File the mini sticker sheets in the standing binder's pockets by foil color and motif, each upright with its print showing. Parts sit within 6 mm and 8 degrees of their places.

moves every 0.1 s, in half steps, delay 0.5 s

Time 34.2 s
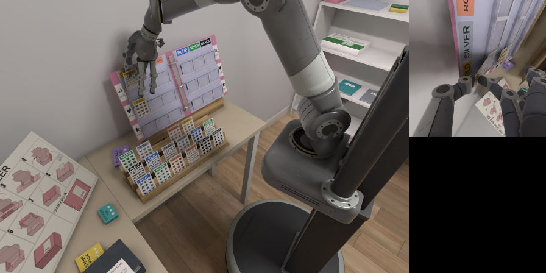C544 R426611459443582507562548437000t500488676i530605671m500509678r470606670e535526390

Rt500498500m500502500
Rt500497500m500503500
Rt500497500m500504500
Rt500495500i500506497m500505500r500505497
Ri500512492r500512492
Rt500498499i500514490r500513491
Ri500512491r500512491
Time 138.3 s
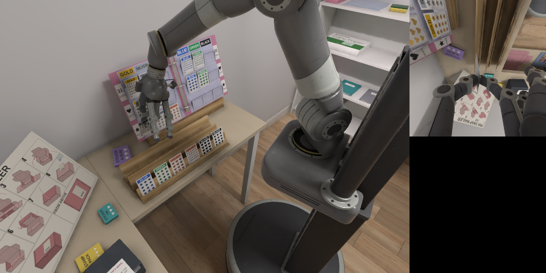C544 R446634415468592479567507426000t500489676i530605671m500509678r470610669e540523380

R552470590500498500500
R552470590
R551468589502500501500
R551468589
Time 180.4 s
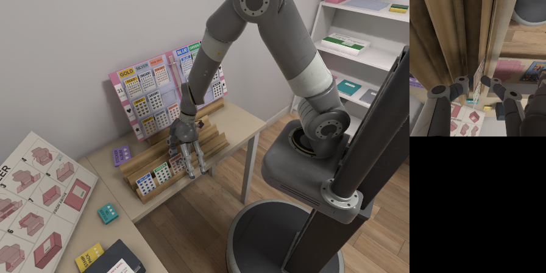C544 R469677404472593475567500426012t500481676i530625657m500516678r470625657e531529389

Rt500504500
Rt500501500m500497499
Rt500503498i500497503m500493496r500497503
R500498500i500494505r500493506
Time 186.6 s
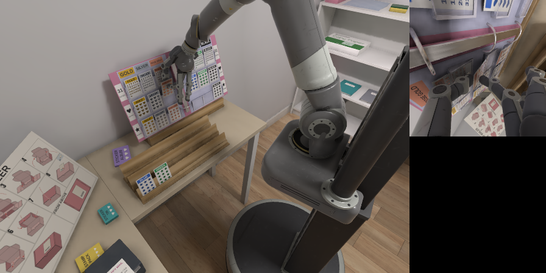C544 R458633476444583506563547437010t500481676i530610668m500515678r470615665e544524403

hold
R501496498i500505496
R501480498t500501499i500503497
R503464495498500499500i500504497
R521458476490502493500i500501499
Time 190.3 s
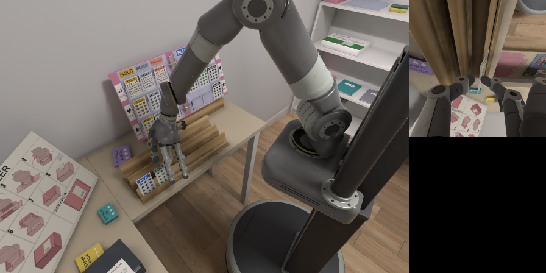C544 R453670393472593475567500426012t500481676i530623659m500516679r470624657e529530381

Rt500504500i500502498m500495499
Rm500494499
Rt500504500
Rt500504500m500495500
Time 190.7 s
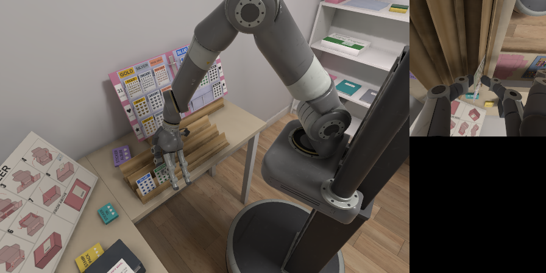C544 R455676392472593475567500426012t500481676i530623659m500516679r470624657e526532382

Rt500504500m500496500
Rt500504500m500496500
Rt500499500m500499500
Rt500502499i500501499m500495498r500499501
R500498500t500503498i500497502m500494497r500495504
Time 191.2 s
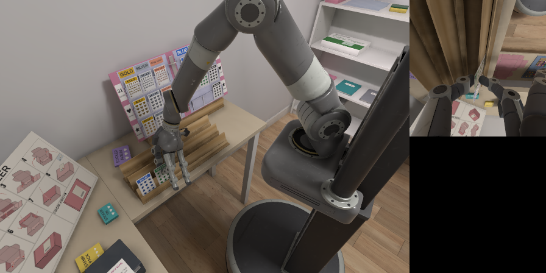C544 R455676391472593475567500426004t500484676i530622659m500512678r470624657e526532382

R499484502t500505498i500495504m500494497r500493506
R498468503i500495504r500493506
R498456503t500504499m500495498r500492506
R499446502502500501500i500500499r500495504
R501428503503500502500i500501499
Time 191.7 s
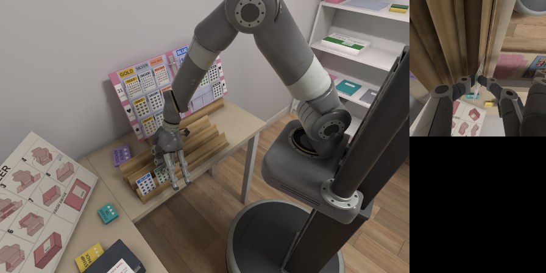C544 R455676391472593475567500426000t500486676i530622660m500509678r470624658e526532382

R504412505504500505500r500497502
R515414527504500505500r500499501
R526428554505500503500
R535456575r500499500
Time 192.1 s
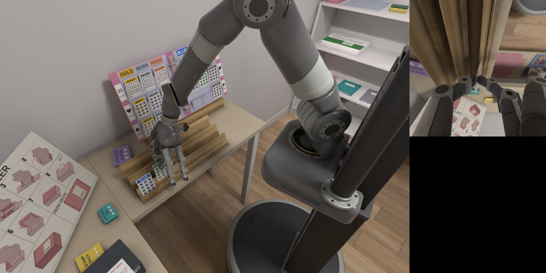C544 R455669392472593475567500426000t500487675i530613667m500508678r470615665e530529381

R542478587502498501500r500501499
R543490596
R545492597r500497502
R546492595503498499500
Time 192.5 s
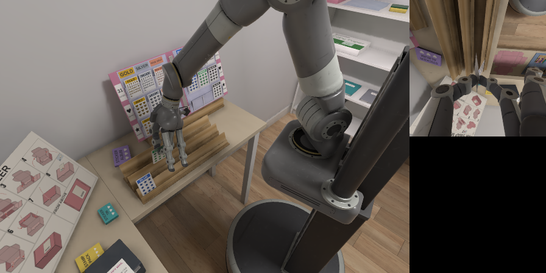C544 R457651396469592478567505426000t500488675i530610669m500508678r470613667e543522380

R546492592
R543492593
R544492594502500501500
R544492594
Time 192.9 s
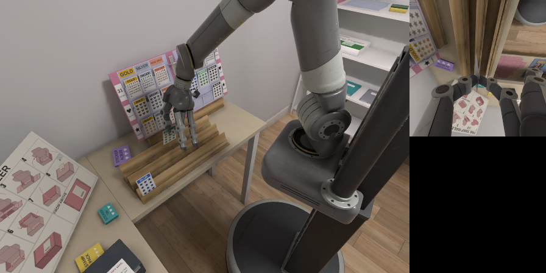C544 R466646416468592479567507426000t500488675i530610669m500508678r470613666e550519385

R544492594
R543494593503498499500
R543492593
R546492592502500501500
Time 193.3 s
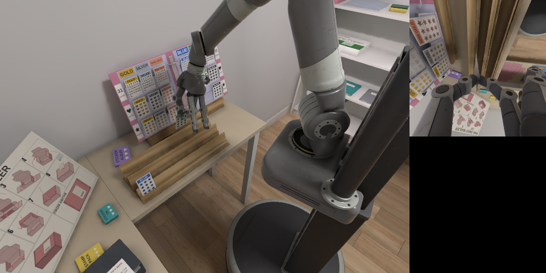C544 R477644436468592480568508427000t500488675i530610669m500508678r470609669e551519391

R546492592502500501500
R544492594
R544492594502500501500
R544492594
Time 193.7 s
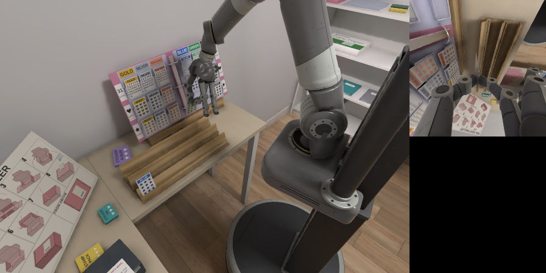C544 R487642457467592480569509428000t500488675i530610669m500508678r470609669e549521399

R543494593502498501500
R535506590
R524522585503500502500
R507536563
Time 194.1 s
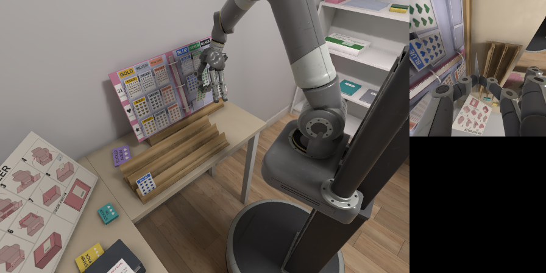C544 R497640477467592481569510428000t500488675i530610669m500508678r470609669e546524409

R494540537
R489530516
R491518506
R496506502
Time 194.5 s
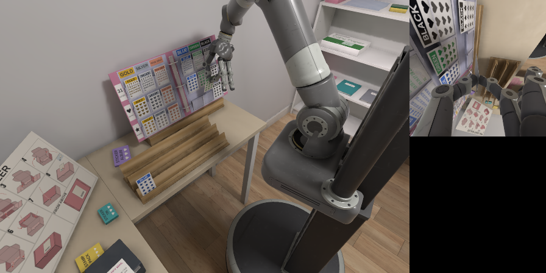C544 R506640498467592481570511429000t500488675i530610669m500508678r470609669e543531422

hold
hold
hold
R500506500
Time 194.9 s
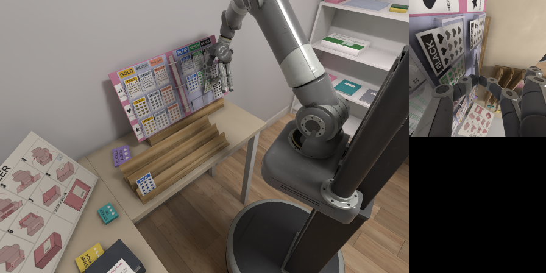C544 R505648505466592481570512429000t500488675i530610669m500508678r470609669e540538431

R498510499
R497512501
R497512501
R498512503
R498512503502500501500
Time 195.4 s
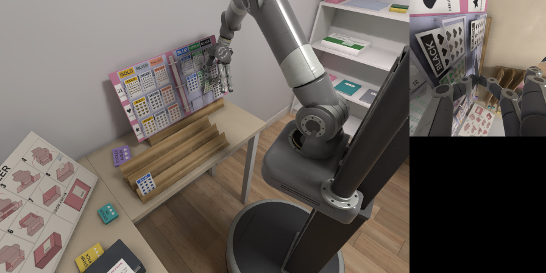C544 R505648505466592482570512429000t500488675i530610669m500508678r470609669e540539431

R500514500509500508500
R502514497519500518500
R501510498524500521500
R498504503526500523500
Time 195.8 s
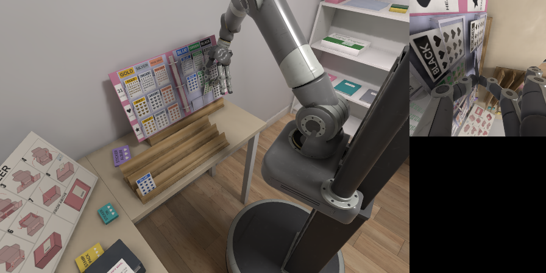C544 R504650505466592482570512429000t500488675i530610669m500508678r470609669e539540432

R494504505522500520500
R497504505519502515500
R499504502512502511500
R500502500507500507500
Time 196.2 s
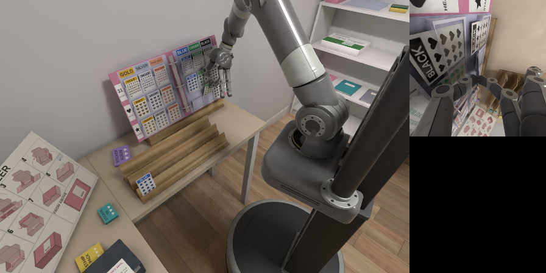C544 R504653505459591490568523431000t500488675i530610669m500508678r470609669e541537430

hold
hold
hold
hold
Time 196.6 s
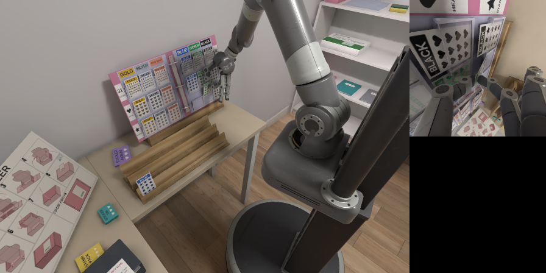C544 R503654507446584505563544436000t500487676i530610669m500509678r470609669e547532428

Rt500503499i500503498m500496499r500499500
Rt500501500i500501499m500499500
Rt500499500i500501500m500501500r500501500
Rt500498500m500502500
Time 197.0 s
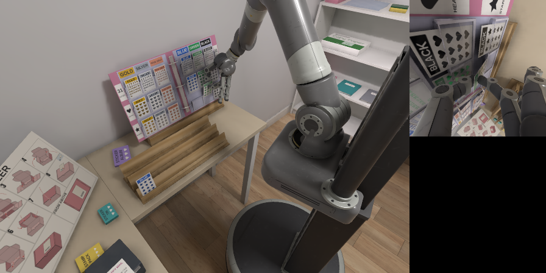C544 R503654507443582507561548438000t500487676i530610669m500509678r470609669e549532428

Rt500497500i500499501m500503500
Rt500496500i500499501m500504500
Rt500496500i500507495m500506500r500505496
hold
Rt500499499i500506495m500503500r500513489
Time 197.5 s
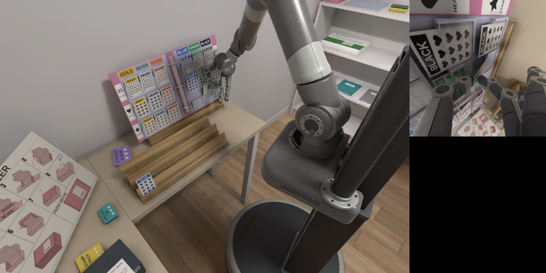C544 R503654507443582507561548438000t500486676i530611668m500510678r470608669e549532428

Ri500505496r500513489
Ri500505496r500513490
R501500498i500507495
Ri500505496r500507493
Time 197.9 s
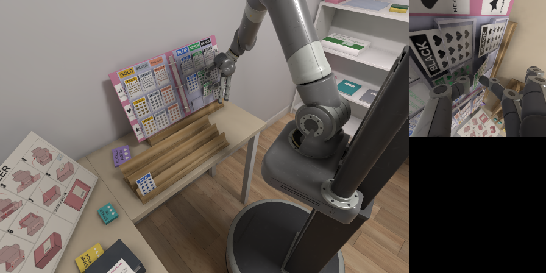C544 R503654507443582507561548438008t500482676i530611668m500514678r470610669e549532428

R501498498i500506495r500503497
R501496498i500505495
R501482498
R503466495498500499500i500503497
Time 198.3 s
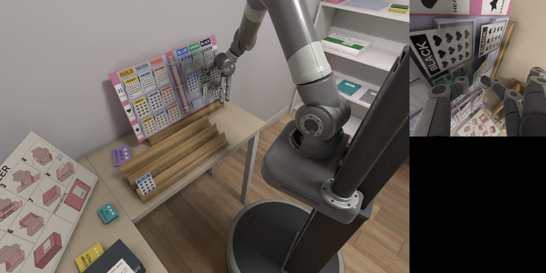C544 R503654507443582507561548438012t500481676i530615665m500516678r470618663e549532428

R519460479490502493500t500501500
R530462460483504486500
R518472435481504485500
R497484413481504485500i500505496
